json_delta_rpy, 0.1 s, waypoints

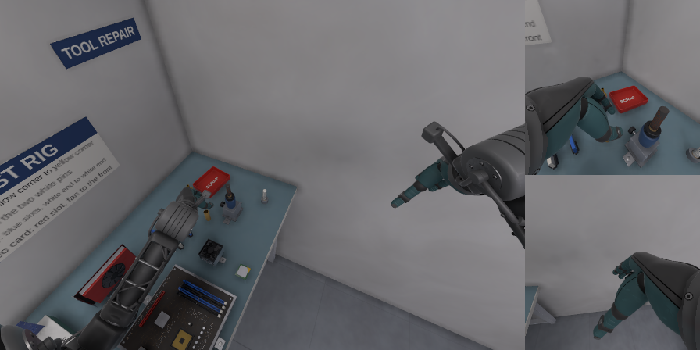R 638 -37 1162, -1 29 -96, 96 -26 -9, 96, tips 15 -12 123, 21 106 124, 4 106 125, -13 107 122. L 446 443 932, 57 -7 -82, -12 -99 0, 16, tips 15 -25 125, 15 -69 126, 6 -44 74, -10 -40 66. Base. Camera 223 47 1527, 53 40 -75, 60 -80 0

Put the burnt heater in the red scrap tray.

{"right": {"position": {"x": 0.1, "y": -0.4, "z": 0.3}}, "left": {"position": {"x": 34.5, "y": -23.9, "z": 40.5}, "rotation": {"roll": 0.0, "pitch": 0.1, "yaw": 2.0}, "grip": 0.16, "thumb": {"thumb_x": -0.1, "thumb_y": -0.2, "thumb_z": 0.0}, "index": {"index_x": -0.2, "index_y": 0.4, "index_z": 0.0}, "middle": {"middle_x": 0.2, "middle_y": 0.1, "middle_z": -0.1}, "ring": {"ring_x": 0.0, "ring_y": 0.0, "ring_z": 0.1}}, "base": {"forward": 0.6, "left": 0.1, "turn_left": 0.0}}
